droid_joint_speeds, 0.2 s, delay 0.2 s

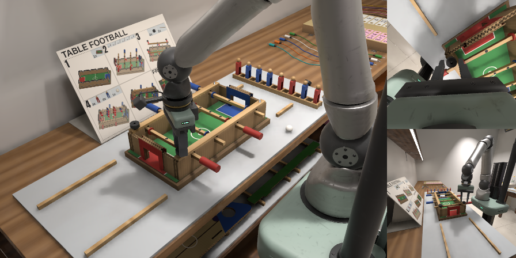R joints -19 9 8 125 -2 46 147, 382 167 122, 0 0 -100, 87 -49 0, 34. Torso joints 430. Base. Camera -188 711 715, 57 -59 -57, -74 -67 -4

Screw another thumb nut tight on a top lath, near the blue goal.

[0.41, -0.25, -0.28, 0.19, 0.19, 0.01, -0.99, 0.69, 0.000, 0.000, 0.000, 0.00]
